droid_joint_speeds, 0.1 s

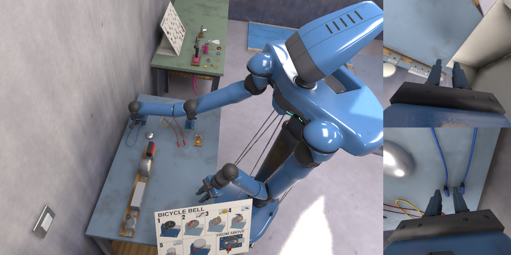R joints 23 50 40 -19 -93 96, 614 -518 25, -17 -28 -94, 87 -50 0, 29. L joints -18 2 136 -7 -108 15, 470 119 135, 51 -3 -86, -1 100 -5, 29. Torso joints 613. Base. Camera 772 559 1281, -28 -58 -77, -93 35 7

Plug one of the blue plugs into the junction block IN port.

[0.02, 0.02, -0.14, 0.04, 0.13, 0.07, 0.69, 0.00, 0.00, -0.01, 0.00, 0.00, 0.00, 0.69, 0.000, 0.000, 0.000, 0.00]
